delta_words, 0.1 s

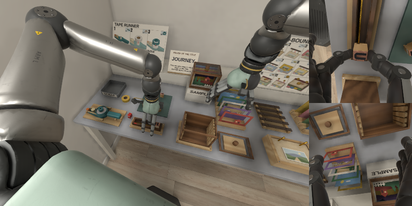R 298 357 330, 0 100 0, -91 0 41, 126, tips 0 -75 145, 23 74 147, 0 74 147, -23 74 147. L -13 525 360, -1 100 -3, 26 3 97, 18, tips 0 18 144, 23 -78 145, 0 -17 146, -23 -87 141. Base. Camera 616, 0 75 67, 100 0 0

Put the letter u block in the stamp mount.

R right 0 L left 3 down 10 away 1 tipaway 0 close 15t500481492i500500500m500529486 B500500500
